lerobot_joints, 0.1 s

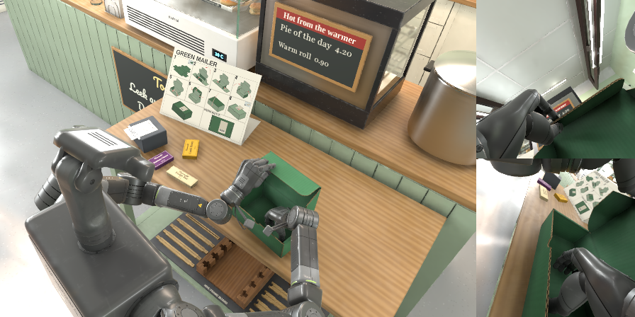R joints 56 23 -60 75 73 -61 -33, 535 -39 817, 1 0 -100, 34 94 1, 59, tips 15 9 124, 20 82 125, 4 83 125, -13 84 122, -27 86 109. L joints 43 22 -67 96 -73 -64 100, 588 53 1028, 99 0 -16, -16 0 -99, 0, tips 15 -38 123, 17 -49 125, 6 -45 63, -10 -43 56, -22 -42 51. Torso joints 298. Base. Camera -113 -475 1896, 52 50 -70, 73 -69 5
{"right_j1.pos": 56.0, "right_j2.pos": 22.6, "right_j3.pos": -59.7, "right_j4.pos": 74.6, "right_j5.pos": 73.3, "right_j6.pos": -60.8, "right_j7.pos": -32.6, "right_grip.pos": 61, "right_thumb_x.pos": 15.1, "right_thumb_y.pos": 8.6, "right_thumb_z.pos": 123.7, "right_index_x.pos": 20.5, "right_index_y.pos": 81.8, "right_index_z.pos": 124.8, "right_middle_x.pos": 4.3, "right_middle_y.pos": 82.8, "right_middle_z.pos": 124.6, "right_ring_x.pos": -12.8, "right_ring_y.pos": 83.7, "right_ring_z.pos": 121.7, "right_little_x.pos": -27.4, "right_little_y.pos": 85.6, "right_little_z.pos": 109.5, "left_j1.pos": 43.2, "left_j2.pos": 22.4, "left_j3.pos": -67.1, "left_j4.pos": 96.5, "left_j5.pos": -73.0, "left_j6.pos": -64.3, "left_j7.pos": 99.8, "left_grip.pos": 0, "left_thumb_x.pos": 14.8, "left_thumb_y.pos": -37.6, "left_thumb_z.pos": 123.4, "left_index_x.pos": 17.0, "left_index_y.pos": -49.0, "left_index_z.pos": 124.9, "left_middle_x.pos": 6.5, "left_middle_y.pos": -44.8, "left_middle_z.pos": 63.0, "left_ring_x.pos": -10.0, "left_ring_y.pos": -42.9, "left_ring_z.pos": 55.8, "left_little_x.pos": -21.9, "left_little_y.pos": -42.0, "left_little_z.pos": 51.1, "t1.pos": 297.8, "forward.pos": 0.0, "left.pos": 0.0, "turn_left.pos": 0.0}

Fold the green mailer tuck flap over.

{"right_j1.pos": 55.1, "right_j2.pos": 22.6, "right_j3.pos": -59.9, "right_j4.pos": 74.0, "right_j5.pos": 73.4, "right_j6.pos": -60.2, "right_j7.pos": -33.5, "right_grip.pos": 60, "right_thumb_x.pos": 15.4, "right_thumb_y.pos": 9.7, "right_thumb_z.pos": 124.0, "right_index_x.pos": 20.9, "right_index_y.pos": 81.9, "right_index_z.pos": 125.3, "right_middle_x.pos": 4.5, "right_middle_y.pos": 82.6, "right_middle_z.pos": 125.0, "right_ring_x.pos": -12.8, "right_ring_y.pos": 83.5, "right_ring_z.pos": 121.7, "right_little_x.pos": -27.5, "right_little_y.pos": 85.7, "right_little_z.pos": 109.1, "left_j1.pos": 43.1, "left_j2.pos": 22.2, "left_j3.pos": -67.1, "left_j4.pos": 95.8, "left_j5.pos": -72.4, "left_j6.pos": -64.2, "left_j7.pos": 99.6, "left_grip.pos": 1, "left_thumb_x.pos": 19.0, "left_thumb_y.pos": -69.0, "left_thumb_z.pos": 107.4, "left_index_x.pos": 23.9, "left_index_y.pos": -17.5, "left_index_z.pos": 106.0, "left_middle_x.pos": 6.5, "left_middle_y.pos": -44.9, "left_middle_z.pos": 63.0, "left_ring_x.pos": -10.0, "left_ring_y.pos": -43.2, "left_ring_z.pos": 55.6, "left_little_x.pos": -21.5, "left_little_y.pos": -42.1, "left_little_z.pos": 51.2, "t1.pos": 297.1, "forward.pos": 0.1, "left.pos": 0.2, "turn_left.pos": 0.0}
